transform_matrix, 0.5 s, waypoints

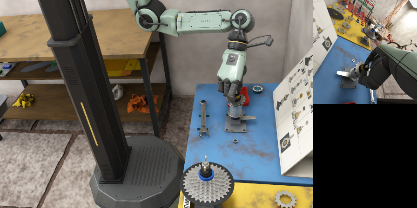R 539 -259 949, -2 -3 -100, -37 -93 4, 10, tips 23 35 128, 24 76 130, 8 52 83, -13 49 73. Base. Camera 491 -1179 1679, -20 76 -62, 98 14 -14
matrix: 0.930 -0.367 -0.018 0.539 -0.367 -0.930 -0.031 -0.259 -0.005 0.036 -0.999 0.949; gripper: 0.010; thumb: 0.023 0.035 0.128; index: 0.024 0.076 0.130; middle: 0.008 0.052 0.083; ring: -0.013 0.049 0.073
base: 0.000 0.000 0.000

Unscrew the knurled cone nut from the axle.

matrix: 0.940 0.340 0.013 0.540 0.340 -0.940 -0.037 -0.262 0.000 0.039 -0.999 0.949; gripper: 0.000; thumb: 0.023 0.045 0.125; index: 0.026 0.065 0.126; middle: 0.008 0.053 0.077; ring: -0.013 0.050 0.068
